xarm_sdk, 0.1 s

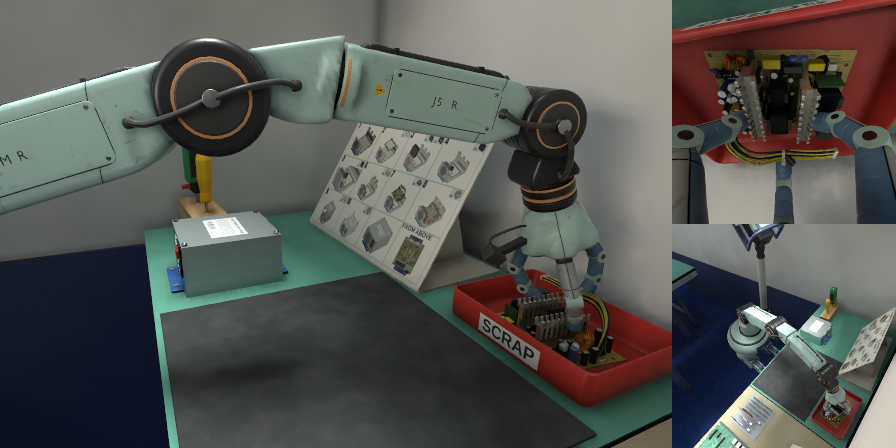R 745 -168 54, 35 -5 -94, 58 79 18, 60, tips 0 -45 146, 34 19 146, -27 15 146. Base. Camera 247 -522 330, 39 87 -31, 91 -41 1
arm.set_servo_cartesian([744.7, -167.9, 54.4, 169.2, 17.8, 140.4])
arm.set_gripper_position(361)
arm.move_thumb(0.0, -45.1, 146.0)
arm.move_index(33.6, 18.7, 146.3)
arm.move_middle(-26.9, 15.2, 145.7)
base.move(0.0, 0.0, 0.0)

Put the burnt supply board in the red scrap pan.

arm.set_servo_cartesian([744.5, -167.8, 52.1, 169.2, 17.8, 140.3])
arm.set_gripper_position(272)
arm.move_thumb(0.0, -41.6, 145.5)
arm.move_index(28.9, 13.8, 144.8)
arm.move_middle(-25.2, 14.3, 145.4)
base.move(0.0, 0.1, 0.0)
